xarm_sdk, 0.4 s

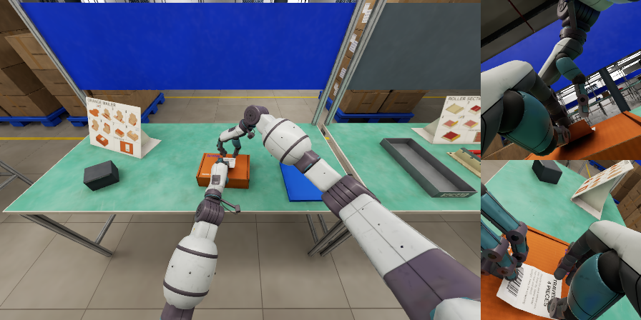R 777 56 128, -5 4 -100, 25 97 3, 30, tips 21 33 153, 30 83 155, 6 84 154. L 689 69 119, 83 -10 -55, -56 -3 -83, 0, tips 22 -49 153, 30 -65 154, 6 -66 154. Base. Head 0 45. Camera 172 1 689, 71 0 -71, 0 -100 0
right.set_servo_cartesian([776.8, 56.3, 128.1, 178.5, -3.2, 165.9])
right.set_gripper_position(216)
right.move_thumb(21.4, 32.6, 153.0)
right.move_index(29.8, 82.7, 154.6)
right.move_middle(6.1, 83.5, 154.4)
left.set_servo_cartesian([689.2, 69.4, 119.5, -123.8, -4.6, -94.0])
left.set_gripper_position(0)
left.move_thumb(21.6, -48.9, 152.5)
left.move_index(29.7, -65.3, 153.9)
left.move_middle(6.2, -65.8, 153.8)
base.move(0.0, 0.0, 0.0)
head.move(-0.1, 45.0)

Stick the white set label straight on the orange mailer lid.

right.set_servo_cartesian([773.7, 58.2, 120.9, 178.4, -3.1, 165.9])
right.move_thumb(21.5, 32.5, 152.9)
right.move_middle(6.2, 82.7, 154.4)
left.set_servo_cartesian([689.2, 68.7, 119.4, -123.9, -4.6, -94.1])
left.set_gripper_position(1)
left.move_thumb(22.5, -56.7, 149.9)
left.move_index(29.5, -60.6, 152.2)
left.move_middle(6.5, -62.1, 152.0)
base.move(0.0, 0.1, 0.0)
